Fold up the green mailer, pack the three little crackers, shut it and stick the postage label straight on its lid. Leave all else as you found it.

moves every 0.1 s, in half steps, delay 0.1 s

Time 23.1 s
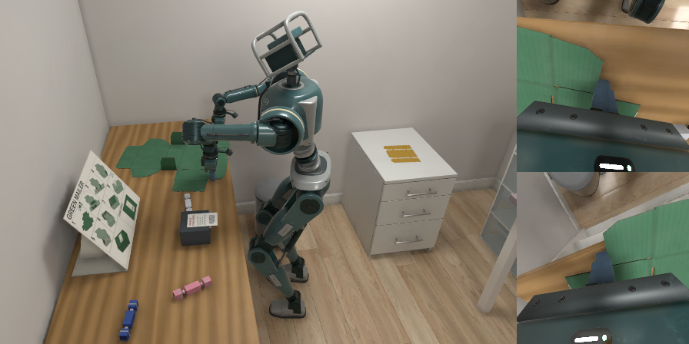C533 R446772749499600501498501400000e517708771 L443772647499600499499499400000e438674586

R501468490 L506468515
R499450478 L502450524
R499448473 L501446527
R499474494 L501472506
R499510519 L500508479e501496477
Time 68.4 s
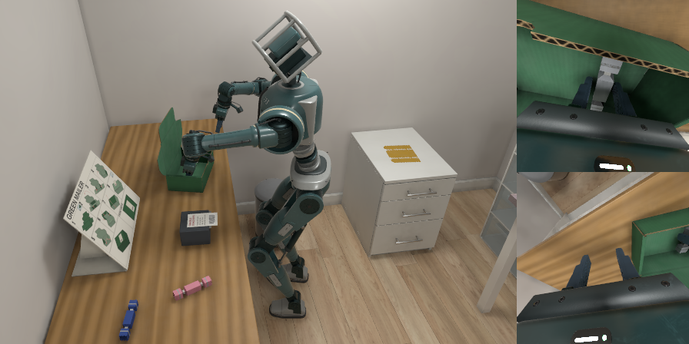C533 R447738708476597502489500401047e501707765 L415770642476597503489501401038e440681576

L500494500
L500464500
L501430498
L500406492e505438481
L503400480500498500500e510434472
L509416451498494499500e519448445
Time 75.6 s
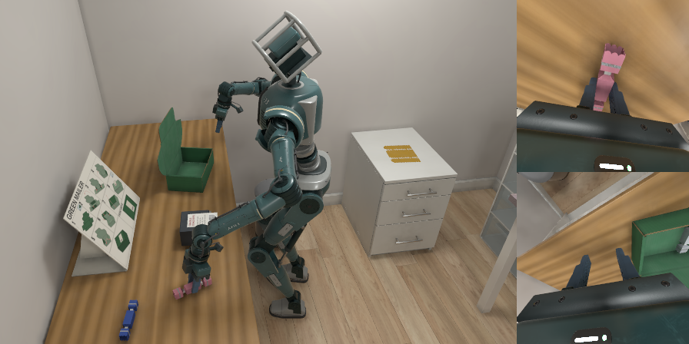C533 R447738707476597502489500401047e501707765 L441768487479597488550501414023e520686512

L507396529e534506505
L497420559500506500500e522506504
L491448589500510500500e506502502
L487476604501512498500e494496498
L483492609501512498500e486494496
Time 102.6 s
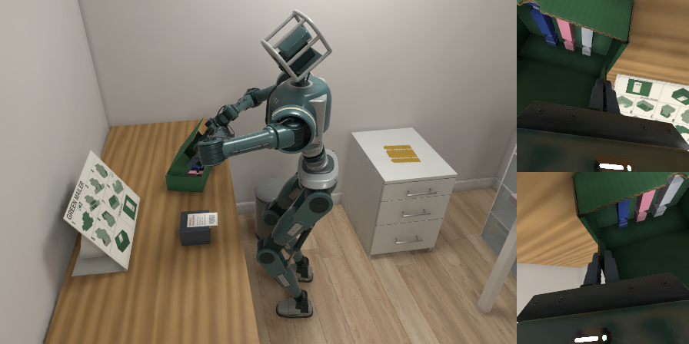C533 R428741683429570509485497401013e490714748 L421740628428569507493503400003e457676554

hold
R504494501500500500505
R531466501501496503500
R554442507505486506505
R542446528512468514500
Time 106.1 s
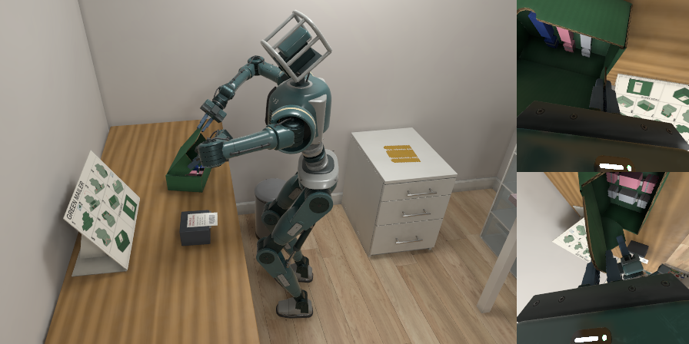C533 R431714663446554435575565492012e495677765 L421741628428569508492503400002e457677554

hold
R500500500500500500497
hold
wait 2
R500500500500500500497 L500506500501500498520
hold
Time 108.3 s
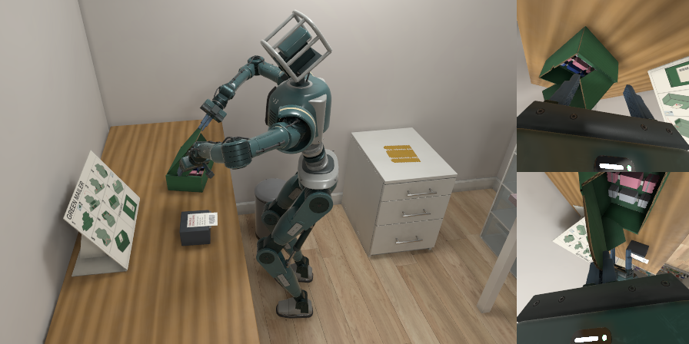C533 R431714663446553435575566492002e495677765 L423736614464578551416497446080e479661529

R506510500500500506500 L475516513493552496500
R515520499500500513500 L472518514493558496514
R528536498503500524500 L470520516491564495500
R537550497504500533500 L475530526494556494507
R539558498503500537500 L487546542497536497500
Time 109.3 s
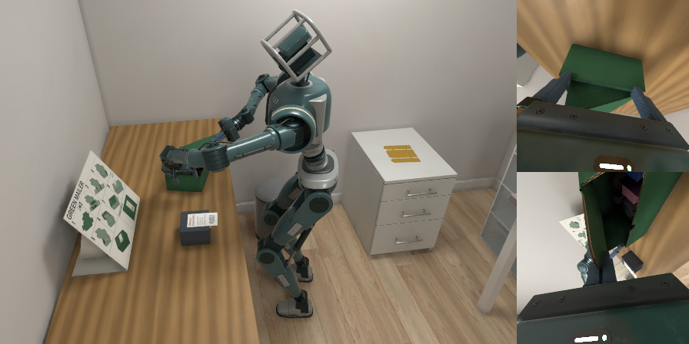C533 R444732661428527436538592496003e508705767 L414751625506584554401500511110e461678548

R510534503 L501522498
hold
hold
hold
R488474505501502511500
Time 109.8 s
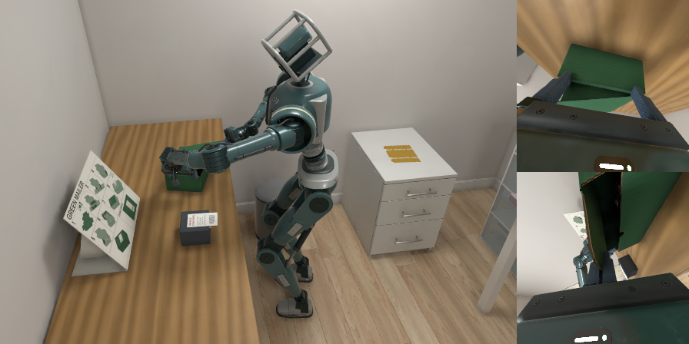C533 R447739661424517437524597498003e517717764 L414752625506583555401500511110e461679548

R477448505502502521500
R462438509504502535500
R453440510505502544500
R451454510504502547500
R453468508503502549500
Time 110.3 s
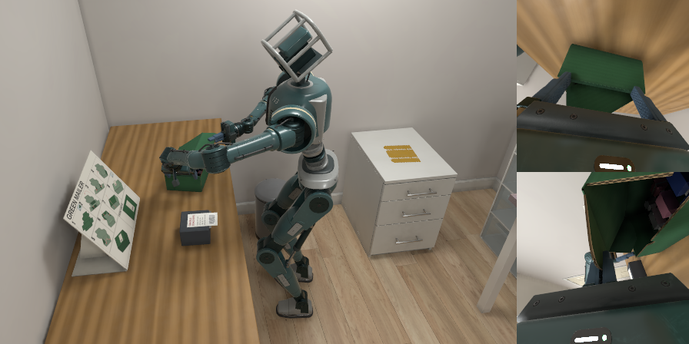C533 R440727662423500436499600501003e517718763 L413752625506583556401500511110e461679548

R460480508504504547500e505542470
R464490507502504547500e477512480
R468494507502504547521e463500484
R480496504501502536500e475504486
R491496503500502519530
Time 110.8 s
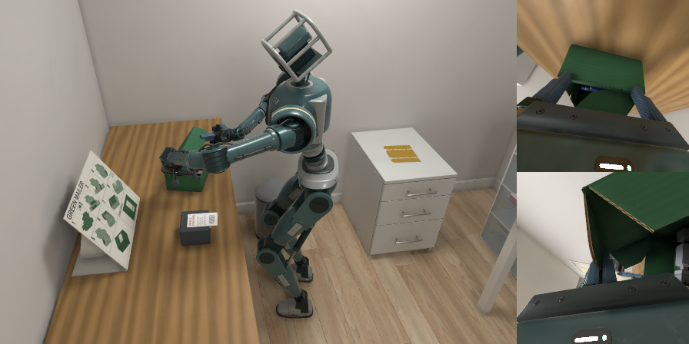C533 R431725663429472436459591505003e514724757 L413752625506583556401500511110e461679548

R519494521499498491500
R556494547496494465536
R568496557495488444500
R553490544493484435526
R535484528493482437500e525410552
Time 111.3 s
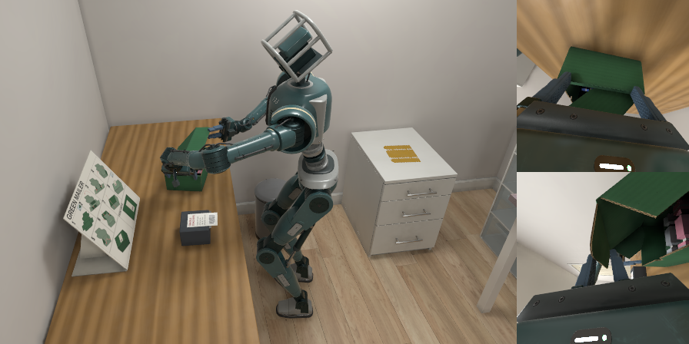C533 R441723672427489432484599501031e523716766 L413752625505583555401499511109e461679547

R525482520493484443500e504404541
R518484516495486450505
R509486505498492461500
R501490498500500473500
R497492497500504479500
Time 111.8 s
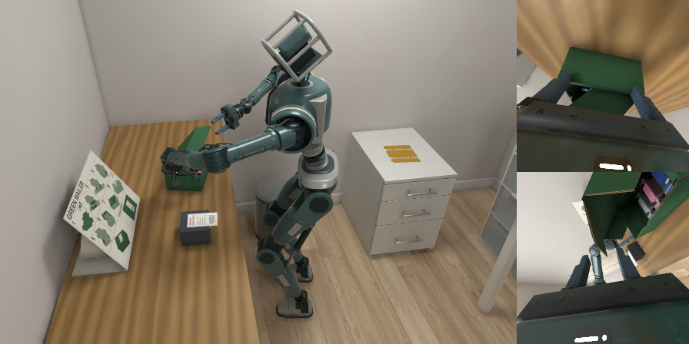C533 R446719676436517425529596497048e525693776 L413752625505583555401499511109e461679548

R497492497502504480500
R497494497502504480500e479458500
R497494495502504480500
R495492494503504478505
R493486489505508472500e466438489 Le496504507
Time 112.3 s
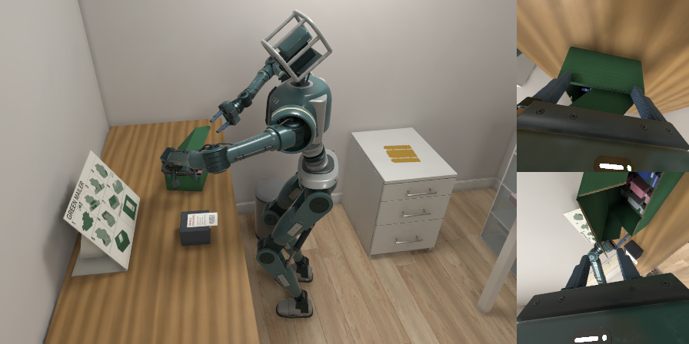C533 R446717675438530428546589497048e518680777 L413752625505583555401499511109e461679547

R494484486505512464500e456422480
R495484484506512460505e453406470
R493482483509514457500e453386458
R495480482511516453500e457364436
R496480480511516453503
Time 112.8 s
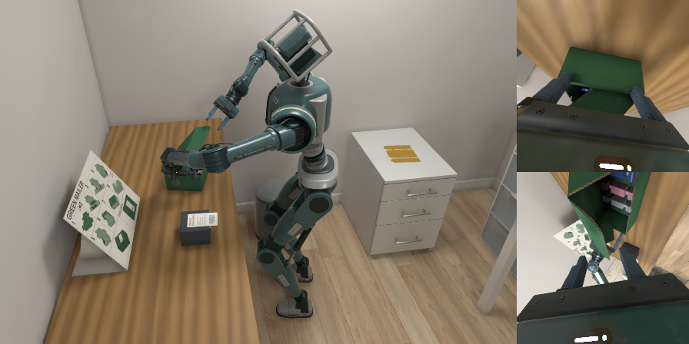C533 R445712672445555437573568495058e507658770 L413752625505583555401499511109e461679548

R487486481513514460500
R476492482518514470500e478380390
R472494483521514475500e475432414
R473498481523514474500e464480447
R459502477533516469500e437508442
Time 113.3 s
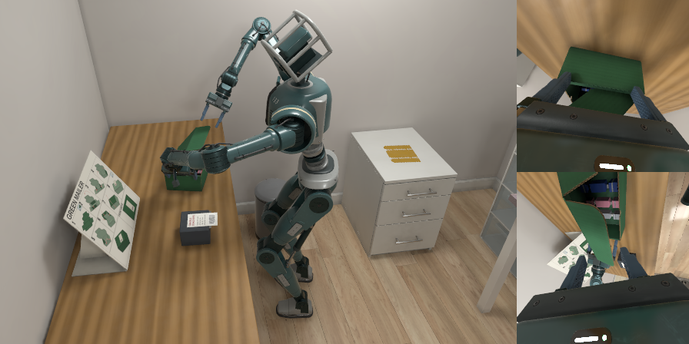C533 R440709667457578455589545492061e500626746 L413752625505583555401499511109e461679548

R443506467547518465503e417512404
R439508462551518464500e416510368
R441506462551518466500e426516355
R459502477535514475500
R482500490516506490500
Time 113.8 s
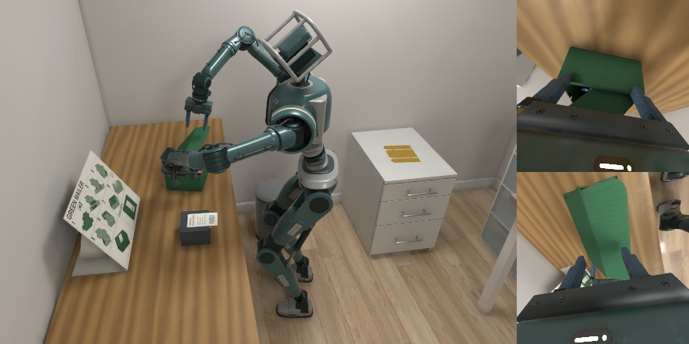C533 R426709659481598498598519490064e481629719 L413752625505583555401499511109e461679548

hold
hold
R496502501
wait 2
R496504501
hold
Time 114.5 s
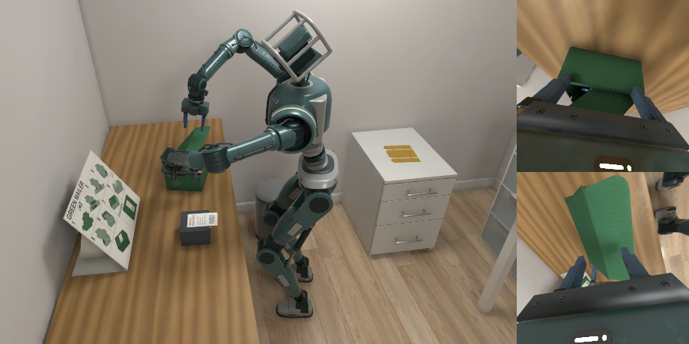C533 R425709658482598502598518489064e478630713 L413752625505583555401499511109e461679548

hold
hold
R499508502 L504504499
R501516503 L503492499
R503520503 L499488504497498497500
R507518504500498500500 L493488508498496499500
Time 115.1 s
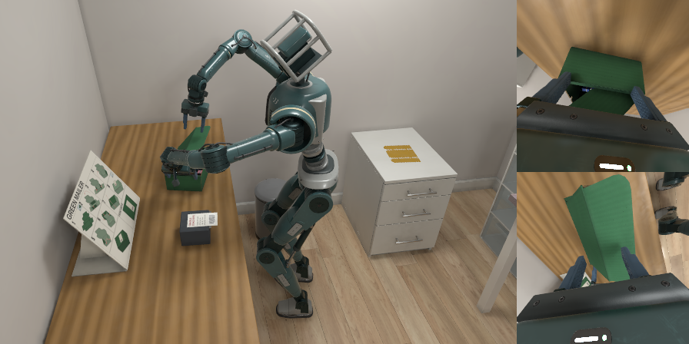C533 R424711659482598502598518489064e478631713 L414752625506584554401500511110e461678547

R505518504 L493502510500496500500
R505520506500498500500 L494512506
R505520506 L497518503
R505522504500498500500 L500524500
R506530502 L500526500
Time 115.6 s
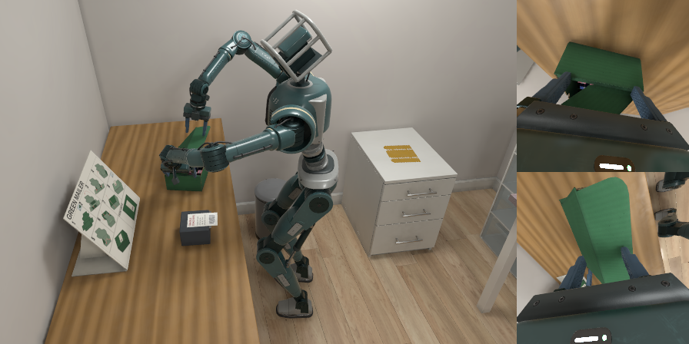C533 R426716660482598502598518491064e477632714 L412751627505584555400500509110e460678549

R506542502
R504546501501500504500e489520503
R502546501501500511500e492514499
R497546501503500524500e495506494
R491544501504500533500e494508492
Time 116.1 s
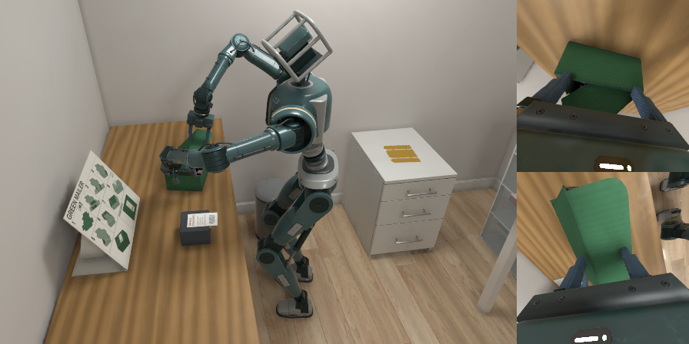C533 R428726660479598502597521492065e475636714 L412751627505583556400500508110e460679549

R483540501502500528500e488520498
R474536502499500516500e481534507 L500526500496500501500
R468536502499500502500e477550514
R468536502499500491500
R479524502499500491500
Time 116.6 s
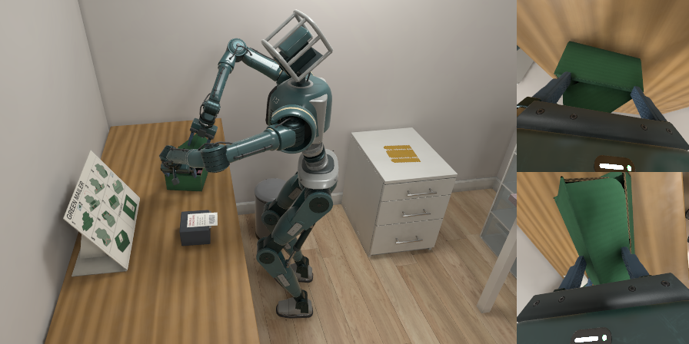C533 R425736660462592503592538492065e471643715 L412751627505583555400500508110e460679549

hold
hold
R494520500501500503503e493516502
R496534499501500504505e488532505
R509538499500500500500e490530505
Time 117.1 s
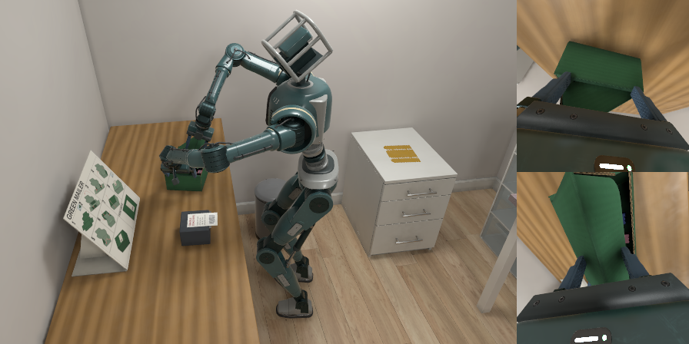C533 R423740661465594503593535492066e469648716 L412751627505583555400500509109e460679549

R520530498499500491500
R526528498497500470500
R526526498496500453500 L501520498496500499493
R520530498495500448500 L500502494
R513532498496500455500 L500478487497500501500e506478489
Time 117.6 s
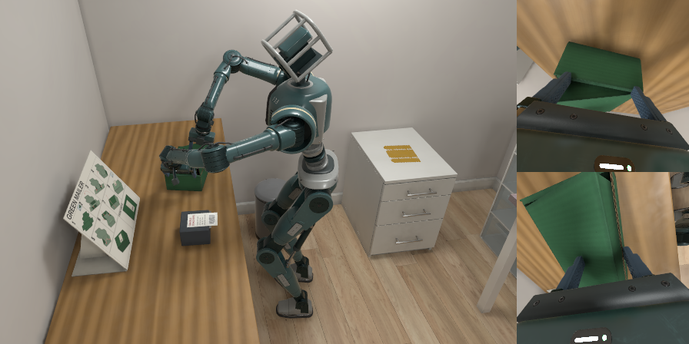C533 R427747660482598502598519491070e466656718 L412751627505583555400500509107e460679549

R507526498496500472500 L500452485499500510493e516462476
R504514499499498485493 L502440482499500523500e524456465
R502488501 L504458480497500541493
R499468502499500497493 L504476482497500556500
R490460512497500503500e507474517 L507488490500502554493
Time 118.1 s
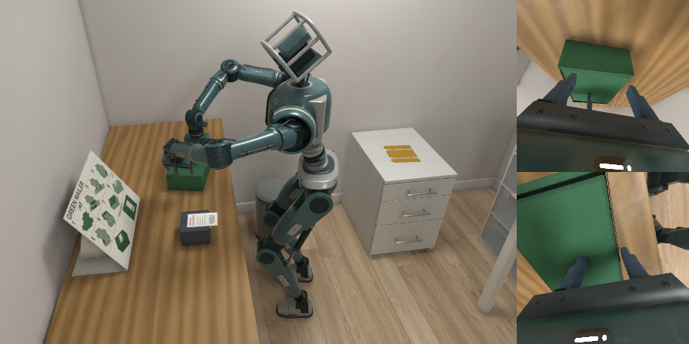C533 R429751660505600500600495492063e465665717 L412742623490584554402483509088e465671542

R483468520496500505493e509476519 L508490494500502546500e524470478
R476476522498500508500 L506494494499502537494e517484485
R473480525498500508493 L508496494499502537500e523520474
R470482528495500509500 L508496494500502540500e530556463
R469486532494500511493e504498520 L506494494501502542500e538576460
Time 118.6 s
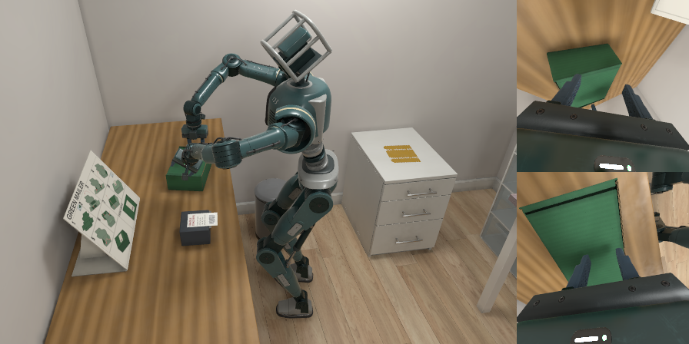C533 R424743665500600497600500492044e467660722 L414739621458573553417445511075e473667534

R469488532496500511500e505496516 L505492491501502544497e543580463
R465488537496500513493e511498531 L507490490499502548500e550582468
R460486540493500515500e512498535 L510488488498502552500
R459486544493498515493 L513486485500502554497
R458486541493498515500 L517486486501502555500
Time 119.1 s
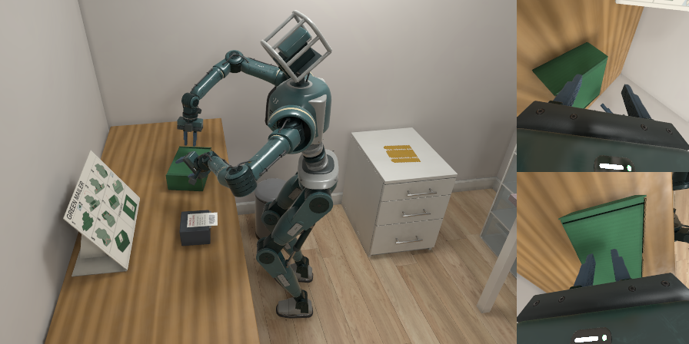C533 R414738675487599492599512491026e470659732 L417737618430547554452413513070e487690523

R460486540493500515493 L519486487500502554497e550558487
R472490529 L521486488500504554500e554556488
R484494516498500506494 L524488484500504554500e555552492
R492496506 L528488479500506552496e550538493
R497500503499500502497 L533488475501506551500
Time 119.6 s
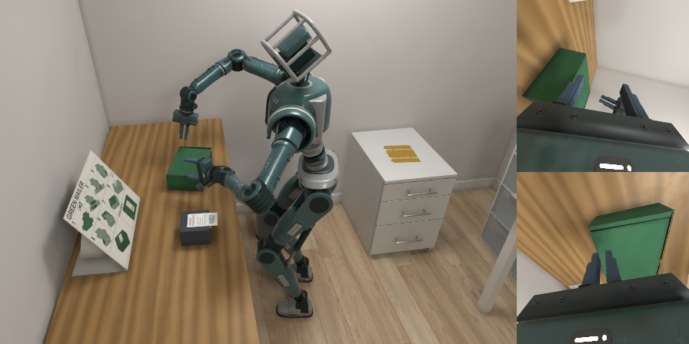C533 R407736683479597488598520492010e472659736 L422733615418513556494401514066e498701521

L538490472501508551500
R500500500500500500497 L552492462503512545493
L570494445504516535500
L577500428504516514494
L574508419506514489500
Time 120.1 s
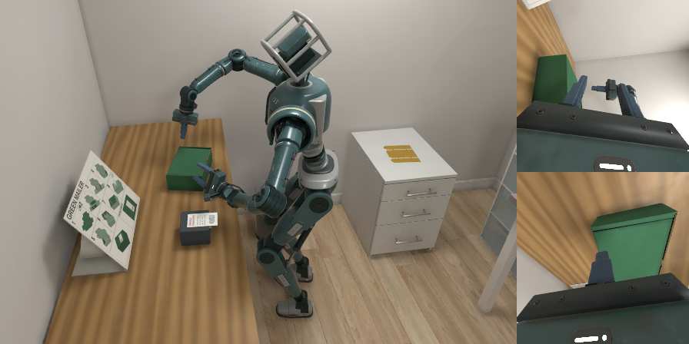C533 R406735683478597488597521492000e473659737 L435730605426479564535407510055e508700517

L565516414508510473494
L559520407509504465500
L554522404507498464495
L548524400506492468500
L545526397506486475495
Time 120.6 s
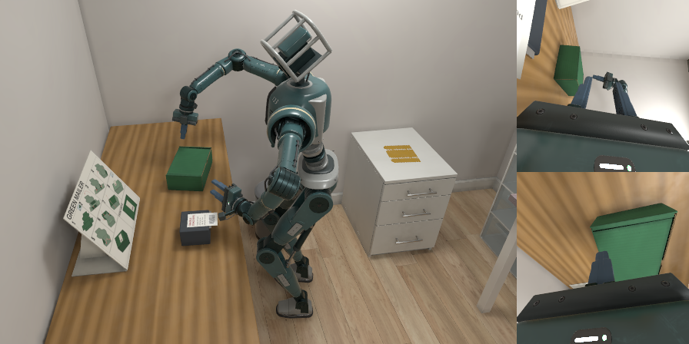C533 R406735683478597488597521492000e472659737 L454735579426493567511401502038e518673511

L544526394504482482500
L538532399503478490497
L527548408501472496500
L514562429498470499500
L500570460498472499500
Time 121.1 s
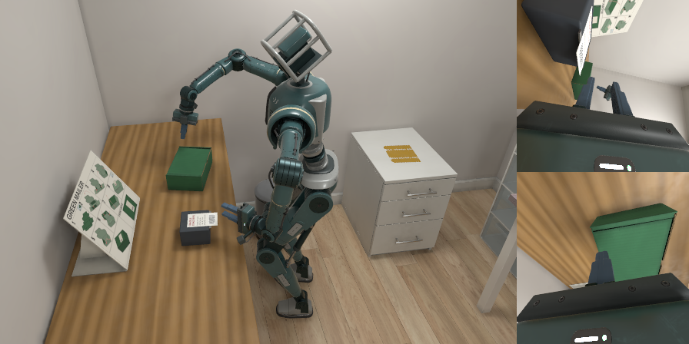C533 R406735683478597488597521492000e472659737 L464744553414500552500400499030e518672511

L495558484500480500500
L495530496500490500500
hold
hold
hold
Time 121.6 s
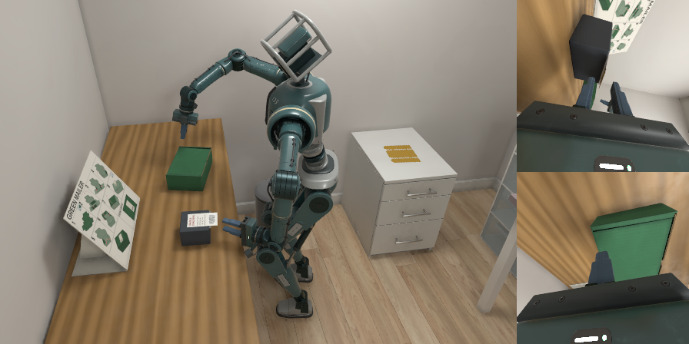C533 R406735683478597488597521492000e472659737 L463753550409500542500400500030e518680511

hold
hold
R503500499
R504498499
R502498501
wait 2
L475500511500498500493
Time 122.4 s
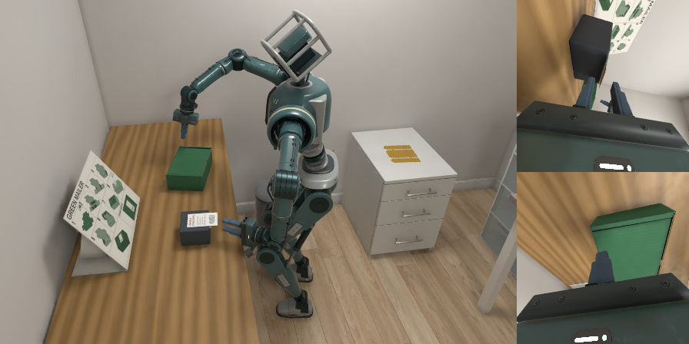C533 R407735683478597488597521492000e473659737 L463753550409500542500400500030e518680511

L454500521
L452500520500500500500
L466500514500502500495
L483500507
hold
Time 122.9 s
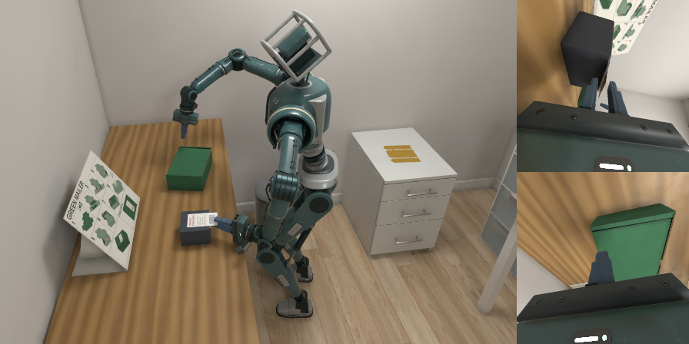C533 R407735683478597488597521492000e473659737 L454753553409500541500400500018e517682512

L499500502
L500500500500498500493
L500500500
L500500500500500500496
hold
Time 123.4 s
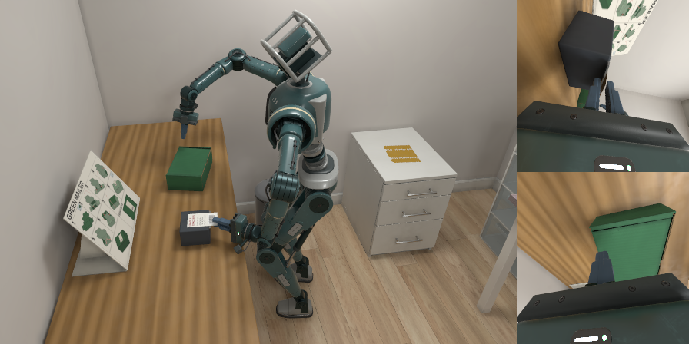C533 R407735683478597488597521492000e473659737 L454753554409500541500400500011e517682512

L500500500500500500497
hold
hold
hold
L512502502
L523498501
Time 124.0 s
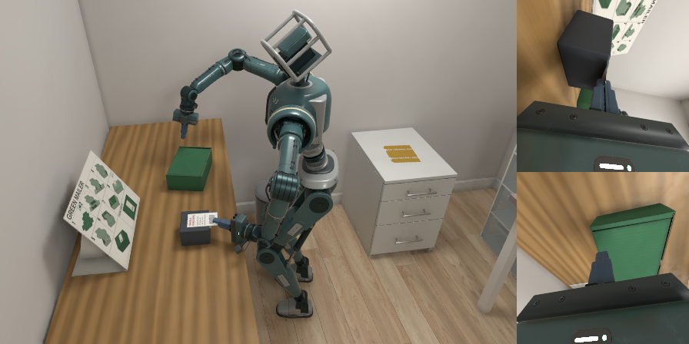C533 R407735683478597488597521492000e473659737 L454753554409499541501400500000e517682512

L533476502
L527448507
L516432528500502500500
L502430553500504500500e515448500
L487450580500506500500
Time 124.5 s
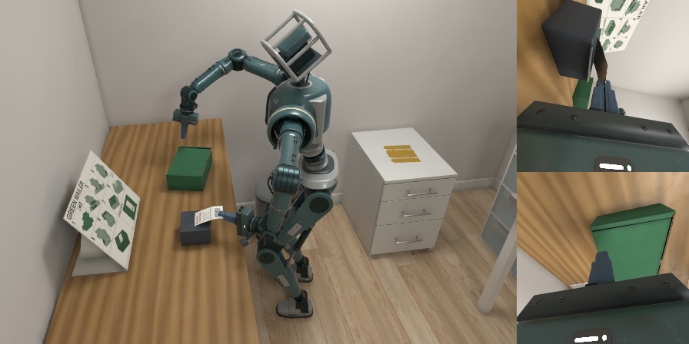C533 R407735683478597488597521492000e473659737 L459744557409500541500400500000e518673511

L477474598500506500500
L471488604500506500500
L471490606500506500500
L471490606500506500500
L471490606500506500500
